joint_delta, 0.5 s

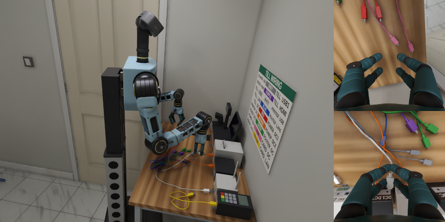R joints 7 6 -27 105 9 -109 -43, 388 -114 87, -1 -1 -100, 31 95 -1, 0, tips 19 -2 131, 19 8 132, -19 15 131, -19 -11 131. L joints -18 18 -9 131 15 -109 -13, 299 226 103, 0 1 -100, -84 54 0, 30, tips 18 23 131, 19 -23 131, -19 -23 131, -19 23 131. Torso joints 870. Base. Camera 71 -1097 798, 10 90 -41, 99 -9 6

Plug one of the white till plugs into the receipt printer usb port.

R631396443237484610501500t500528479i500458465m500460471r500539469 L499500500501500500500500i500500500m500500499r500501499 B500500500
